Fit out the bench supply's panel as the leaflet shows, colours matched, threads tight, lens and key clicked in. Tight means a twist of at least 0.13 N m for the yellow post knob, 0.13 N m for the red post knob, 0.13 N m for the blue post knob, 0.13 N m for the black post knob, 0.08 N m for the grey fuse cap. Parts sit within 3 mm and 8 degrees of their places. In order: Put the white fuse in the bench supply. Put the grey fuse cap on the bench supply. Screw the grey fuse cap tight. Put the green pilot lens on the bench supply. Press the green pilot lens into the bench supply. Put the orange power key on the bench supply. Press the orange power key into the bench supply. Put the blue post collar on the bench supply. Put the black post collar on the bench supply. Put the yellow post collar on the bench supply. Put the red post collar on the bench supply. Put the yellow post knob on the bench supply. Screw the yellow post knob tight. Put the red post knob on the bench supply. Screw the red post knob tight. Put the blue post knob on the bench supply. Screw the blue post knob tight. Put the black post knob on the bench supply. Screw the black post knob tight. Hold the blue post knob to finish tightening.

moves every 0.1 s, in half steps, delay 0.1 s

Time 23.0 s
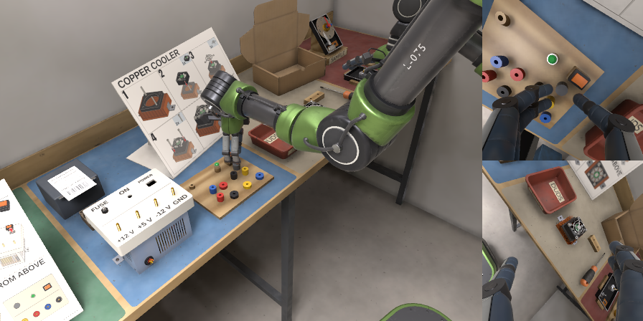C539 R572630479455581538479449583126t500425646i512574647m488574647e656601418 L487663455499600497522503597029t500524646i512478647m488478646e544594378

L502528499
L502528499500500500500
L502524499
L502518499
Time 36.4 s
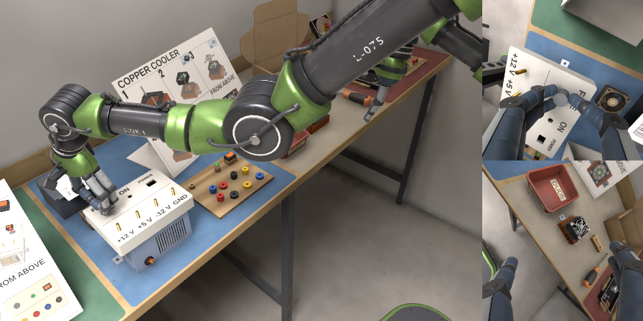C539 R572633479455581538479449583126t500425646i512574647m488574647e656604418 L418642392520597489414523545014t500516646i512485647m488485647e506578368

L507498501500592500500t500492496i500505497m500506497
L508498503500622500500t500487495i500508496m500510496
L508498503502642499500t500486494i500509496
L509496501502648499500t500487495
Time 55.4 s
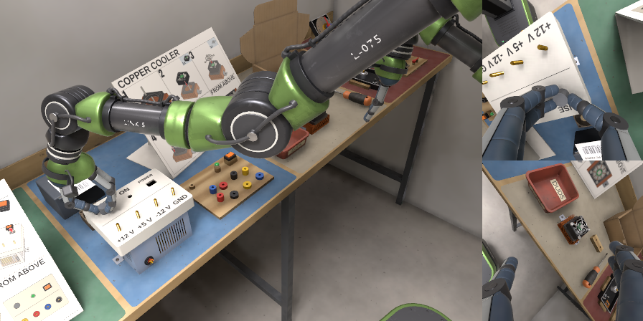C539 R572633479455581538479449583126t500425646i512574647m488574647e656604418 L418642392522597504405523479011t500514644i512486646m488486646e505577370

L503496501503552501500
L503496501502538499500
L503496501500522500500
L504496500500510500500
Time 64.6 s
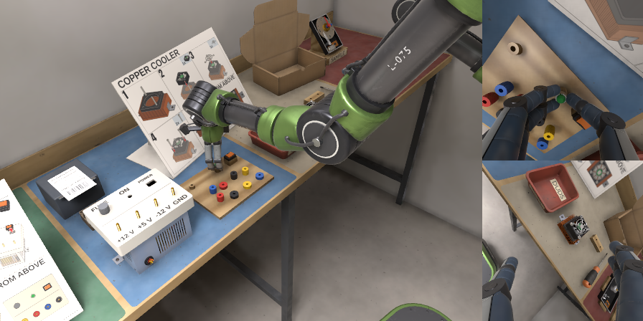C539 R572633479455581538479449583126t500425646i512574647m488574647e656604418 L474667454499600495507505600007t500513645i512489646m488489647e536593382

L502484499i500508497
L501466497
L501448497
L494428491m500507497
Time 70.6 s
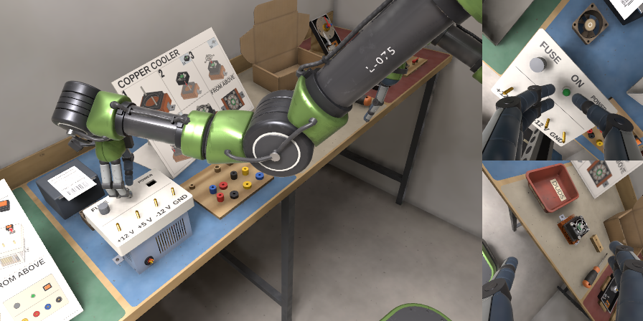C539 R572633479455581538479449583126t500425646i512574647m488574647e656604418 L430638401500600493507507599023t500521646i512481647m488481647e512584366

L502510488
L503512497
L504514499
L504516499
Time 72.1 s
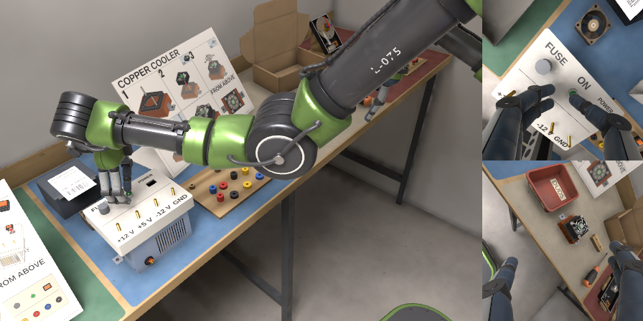C539 R573633479455581538479449583126t500425646i512574647m488574647e656604418 L429640399499600496508504600021t500518644i512480647m488480647e512584364

L502488495t500517503
L504468499t500516502
L512460513498502501500t500510501
L529462529498508501500t500497499
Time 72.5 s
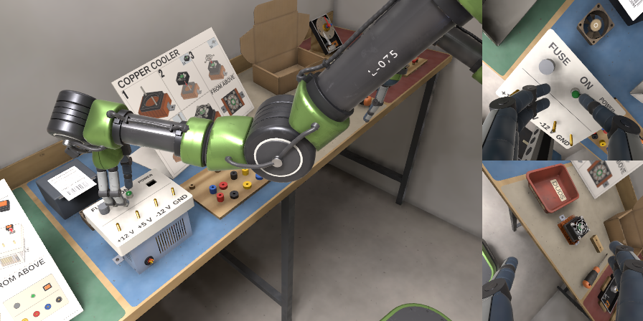C539 R572633479456581538479449583126t500425646i512574647m488574647e656604418 L429637398500600495507505600044t500535647i512474647m488474647e513584364

L551480553498514501500t500493499
L568492574500520500500t500493499
L579498589500524500500
L585504599500528500500
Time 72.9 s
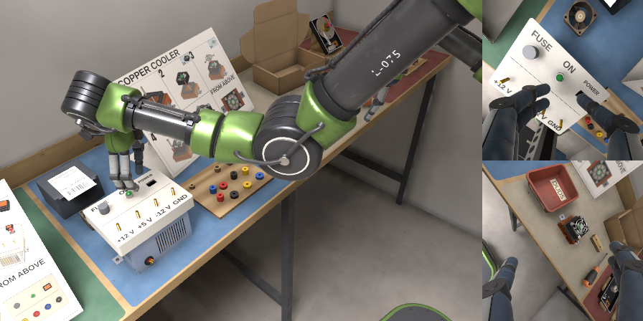C539 R572633479455581538479449583126t500425646i512574647m488574647e656604418 L438635408499600495516505599037t500528646i512474647m488474647e518587368

L587506605500528500500
L590508606500528500500
L592510605502528499500
L594512605502528499500
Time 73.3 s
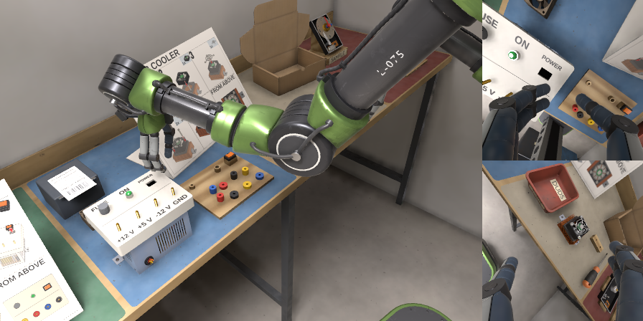C539 R572633479455581538479449583126t500425646i512574647m488574647e656604418 L449636423498600494529506595036t500528646i512474647m488474647e523589372

L592516605502530499500
L589520604500528500500
L589528604500528500500
L589534602500528500500
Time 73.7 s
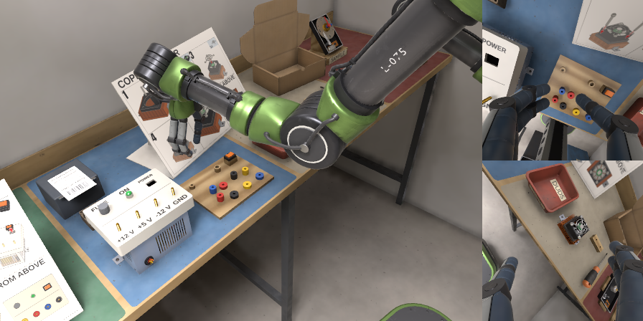C539 R572633479455581538479449583126t500425646i512574647m488574647e656604418 L465639441497600495545506589036t500528646i512474647m488474647e529591379

L587544599502528499500
L583556594502530499500
L571566581502528499500
L555572562500528500500
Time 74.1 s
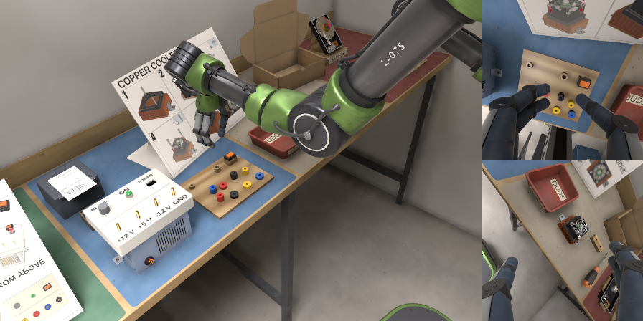C539 R572633479455581538479449583126t500425646i512574647m488574647e656604418 L476646455497600495557506582036t500528646i512474647m488474647e532591384

L539570543500526500500
L522562523500524500500
L513546510502518499500
hold
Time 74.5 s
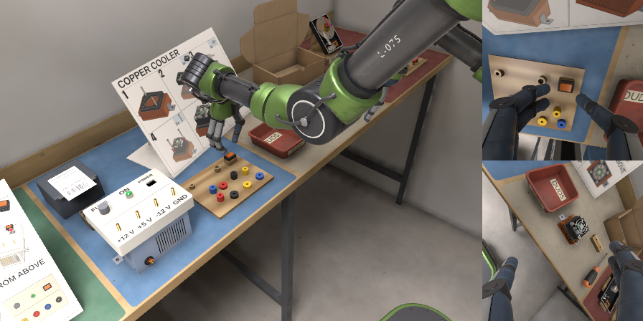C539 R572633479455581538479449583126t500425646i512574647m488574647e656604418 L482658462496600495569506572036t500528646i512474647m488474647e532588390

hold
hold
hold
L502508499
L502516499
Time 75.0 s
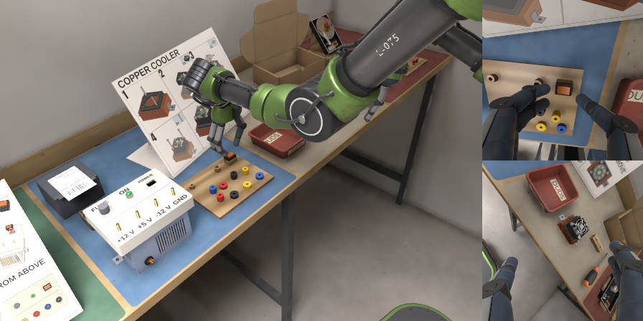C539 R572633479455581538479449583126t500425646i512574647m488574647e656604418 L483659462496600496570505571036t500528646i512474647m488474647e532587390

L502526499
L502528499
L501528497
L502524499
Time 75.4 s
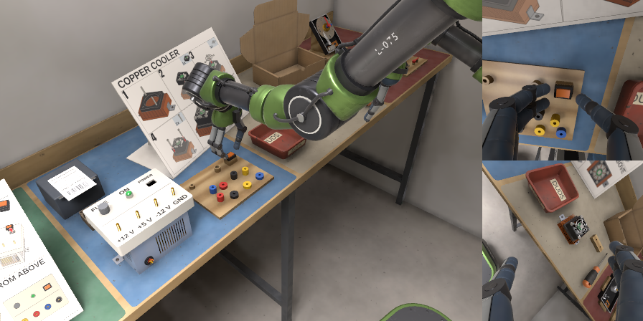C539 R572633479455581538479449583126t500425646i512574647m488574647e656604418 L483663462497600496570505571036t500528646i512474647m488474647e531587391

L501518497
L502512499
L502506499
hold
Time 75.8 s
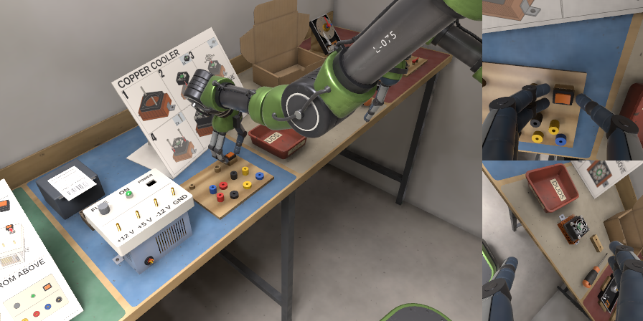C539 R572633479455581538479449583126t500425646i512574647m488574647e656604418 L482666462497600496570505571036t500528646i512474647m488474647e530586392

hold
hold
Lt500495500i500505500m500504500
Li500506500m500505500
Lt500495500m500505500
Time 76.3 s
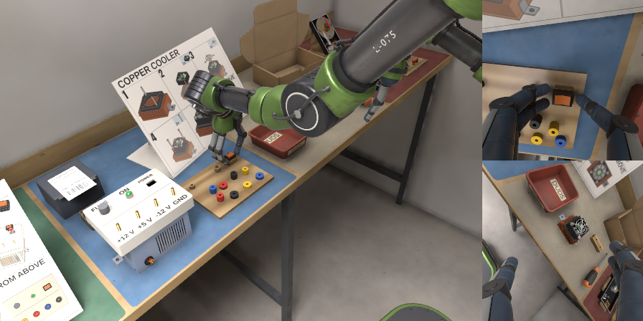C539 R572633479455581538479449583126t500425646i512574647m488574647e656604418 L482667462496600496570505571033t500525646i512476647m488476647e530586392

Lt500494500i500506500m500505500
Lt500499500i500506500m500505500
Lt500498500i500501500m500501500
Lt500494498i500504498m500504499
Lt500488496i500508497m500507498
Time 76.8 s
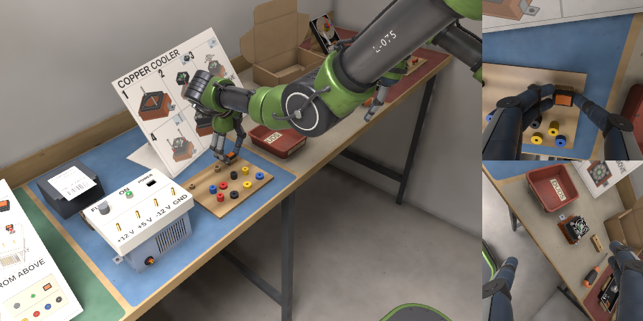C539 R572633479455581538479449583126t500425646i512574647m488574647e656604418 L482667462496600496570505571026t500523646i512480648m488480647e530586392

Lt500485494i500511496m500510496
L501490497
L501478497i500511496m500510496
L501458497t500487496m500511497
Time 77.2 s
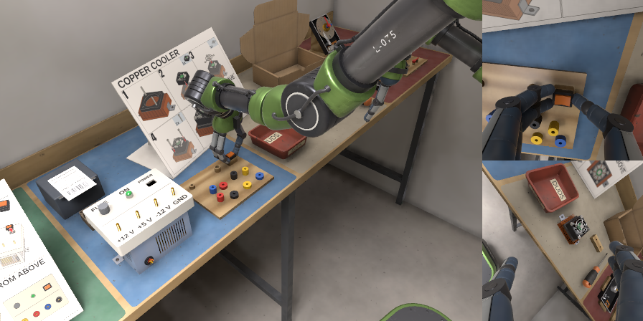C539 R572633479455581538479449583126t500425646i512574647m488574647e656604418 L482666462496600496570505571023t500521645i512480647m488480646e530586392

L500440496
L490422485
L477410470
L458408448
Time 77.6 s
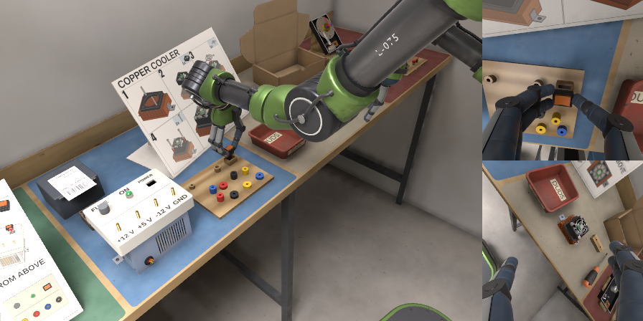C539 R572633479455581538479449583126t500425646i512574647m488574647e656604418 L482657461496600496570505571024t500521645i512481647m488480647e532588389

L440414427
L426426411
L417442400
L413456395
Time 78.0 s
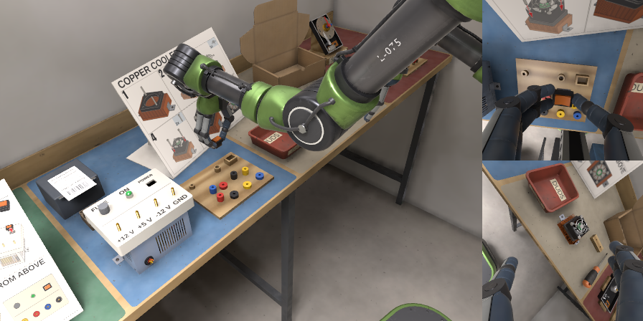C539 R572633479455581538479449583126t500425646i512574647m488574647e656604418 L474646452496600497570505571024t500521645i512481647m488480647e530589385

L409466392
L408472390
L408478390
L413484395
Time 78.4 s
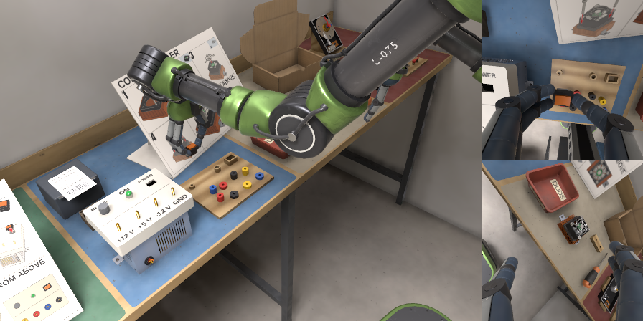C539 R572633479455581538479449583126t500425646i512574647m488574647e656604418 L458639434497600497570505571024t500521645i512481647m488480647e521586379

L417488402
L431494414
L443494428
L460498449
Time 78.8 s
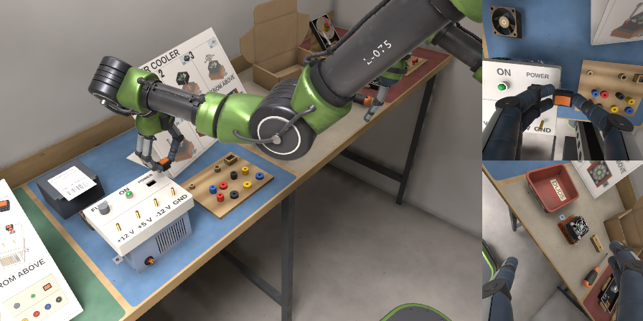C539 R572633479455581538479449583126t500425646i512574647m488574647e656604418 L445638419497600497570505571024t500521645i512481647m488480647e513583374

L474498467
L488500481
hold
hold
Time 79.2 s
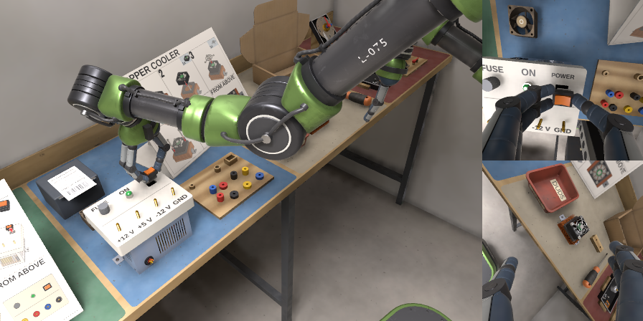C539 R572633479455581538479449583126t500425646i512574647m488574647e656604418 L440638414497600496570505571024t500521645i512481647m488480647e511581373

hold
L502498499
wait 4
L503500501496500501500
L503504501494500500500
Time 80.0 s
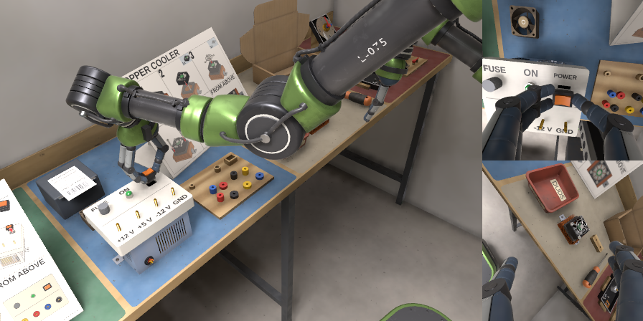C539 R572633479455581538479449583126t500425646i512574647m488574647e656604418 L440638413496600496570505571024t500521645i512481647m488480647e511581373

hold
L503504501
L504504500
L504506499
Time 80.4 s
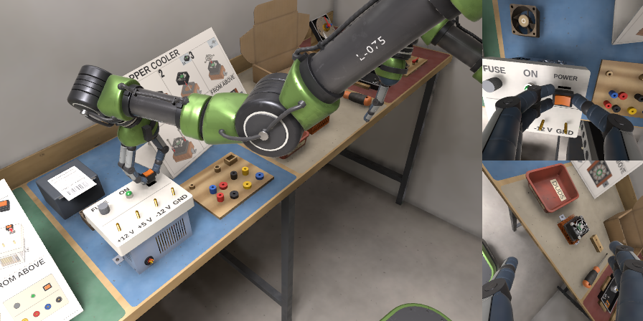C539 R572633479455581538479449583126t500425646i512574647m488574647e656604418 L440639413496600493570507571024t500521645i512481647m488480647e510580374

L504508499
L504508499
L504508499
L503508501
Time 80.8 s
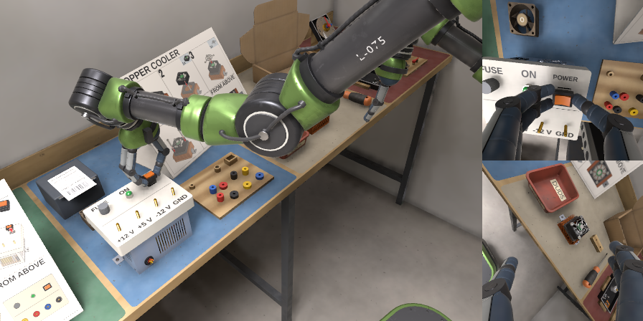C539 R572633479455581538479449583126t500425646i512574647m488574647e656604418 L440641413497600493570507571024t500521645i512481647m488480647e510580374

L503508501
L502506499t500488496m500512495
L504504499
hold
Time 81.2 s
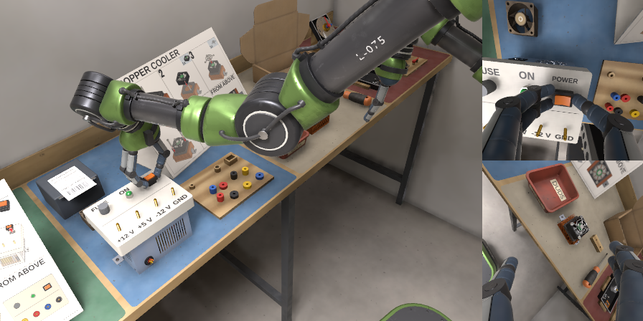C539 R572633479455581538479449583126t500425646i512574647m488574647e656604418 L440642413497600493570507571023t500521645i512481647m488481646e510580374

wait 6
L504498500
hold
hold
Lt500493498i500506498m500505498
Lt500501500i500501500m500501500
Lt500502500i500499500m500499500
Lt500503500i500497500m500498500
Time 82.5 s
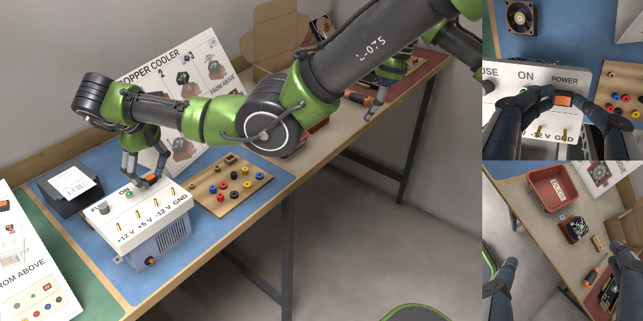C539 R572633479455581538479449583126t500425646i512574647m488574647e656604418 L440642413496600493570507571025t500522645i512480647m488480646e510580374

Lt500503500i500496500m500496500
Lt500503500i500496500
Lt500503500
hold
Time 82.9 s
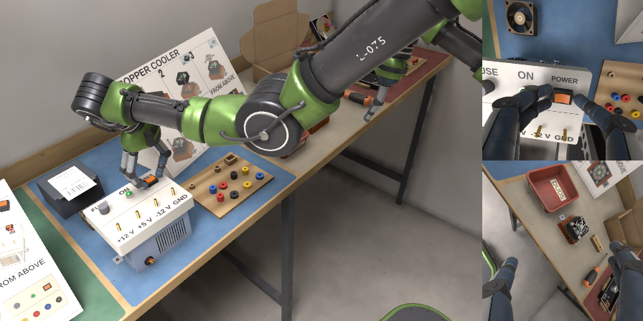C539 R572633479455581538479449583126t500425646i512574647m488574647e656604418 L440642414497600493570507571033t500526645i512476647m488476646e510580374

L502490499t500502500
L502478499
L500468496499500503500t500501500i500499500
L496468489498500505500t500499500m500499500
L488474481495498509500t500499500
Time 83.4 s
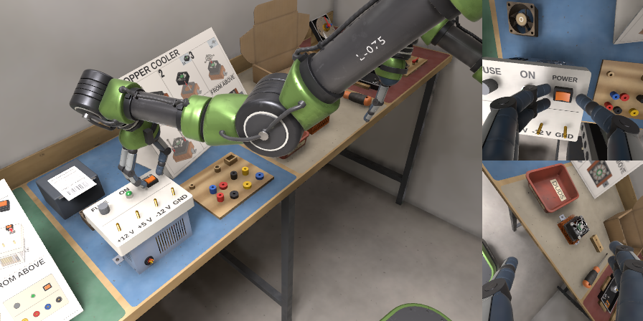C539 R572633479455581538479449583126t500425646i512574647m488574647e656604418 L440640413496600493570508571035t500528645i512475647m488476646e511581374

L481484473494500511500
L480494476m500499500
L487504484497500508500
L494510491
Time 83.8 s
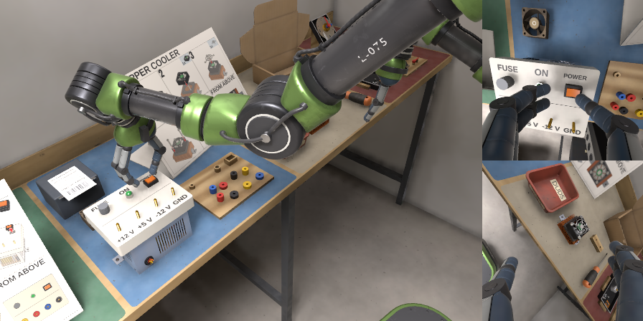C539 R572633479455581538479449583126t500425646i512574647m488574647e656604418 L437637410492599491570512571035t500527645i512474647m488475646e511581373

L500512496
L504514499
L504516499
L502520499t500501501
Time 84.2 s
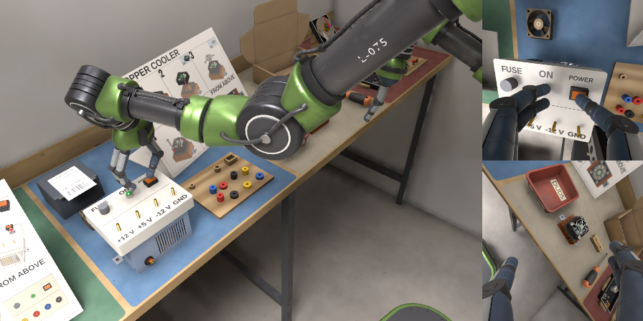C539 R572633479455581538479449583126t500425646i512574647m488574647e656604418 L436639409490599490569514571035t500526645i512474647m488474646e511581373

L501522497
L500524496t500503502
hold
Lt500504502
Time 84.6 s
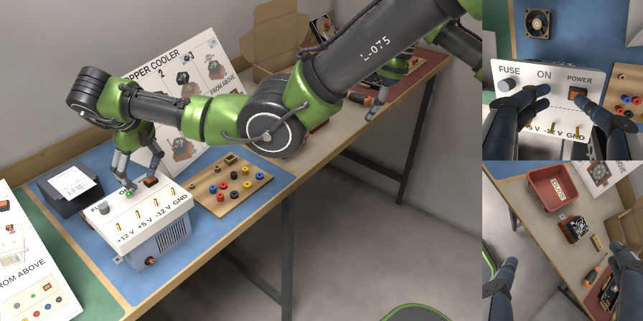C539 R573633479455581538479449583126t500425646i512574647m488574647e656604418 L436639410490599491570513571033t500525644i512474647m488474646e510580373

Lt500505502
hold
Lt500506503
hold
L500516496t500506503
L500506496t500507503
L500490496
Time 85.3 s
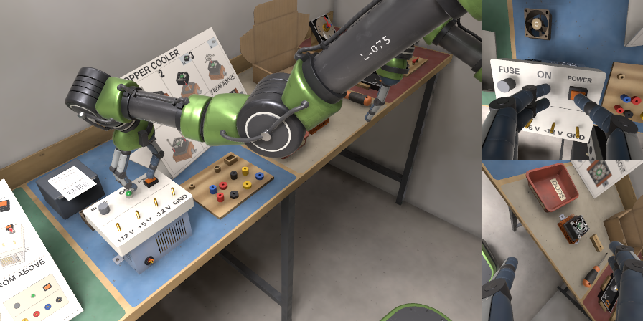C539 R573633479455581538479449583126t500425646i512574647m488574647e656604418 L436639410490599491570513571034t500525645i512474647m488474646e510580373

L501470497t500507502
L504454499
L504442500t500501500
L506450500t500497499
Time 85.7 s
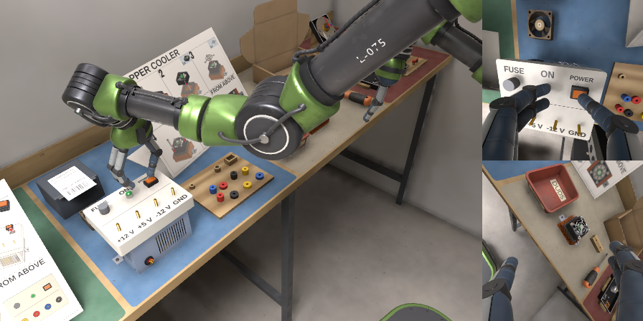C539 R572633479456581538479449583126t500425646i512574647m488574647e656604418 L435637409490599490569514571040t500531647i512474647m488474646e511581373

L506468498t500496498
L504484499t500496499
Lt500498499
hold
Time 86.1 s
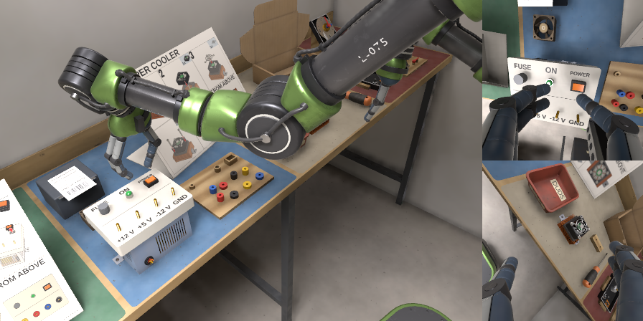C539 R572633479455581538479449583126t500425646i512574647m488574647e656604418 L436630409490599490569514571036t500528646i512474647m488474646e511581373

hold
hold
B497497500
B488488500
